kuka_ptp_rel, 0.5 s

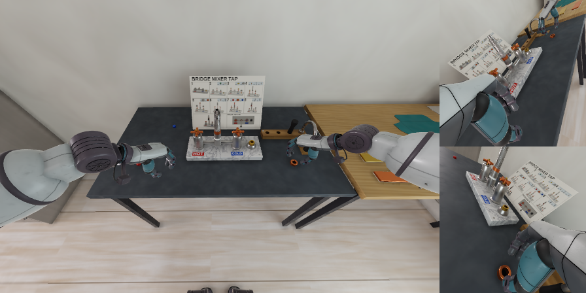R joints 77 79 -74 111 81 -34 -9, 623 -374 836, 3 2 -100, 77 63 3, 46, tips 21 25 153, 34 91 155, 9 91 154. L joints 47 73 -38 137 54 -55 22, 517 228 901, 3 -1 -100, -79 61 -3, 32, tips 21 -32 153, 34 -84 154, 9 -84 154. Torso joints 459. Base. Head 0 50. Camera 204 0 1412, 64 0 -76, 0 -100 0

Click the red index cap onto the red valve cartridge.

R: PTP_REL {A1 0.01, A2 0.04, A3 0.01, A4 0.09, A5 -0.07, A6 0.00, A7 0.08}
R: GRIP(45.9)
L: PTP_REL {A1 -1.97, A2 6.30, A3 0.63, A4 -12.30, A5 13.55, A6 11.32, A7 -15.79}
L: GRIP(32.3)
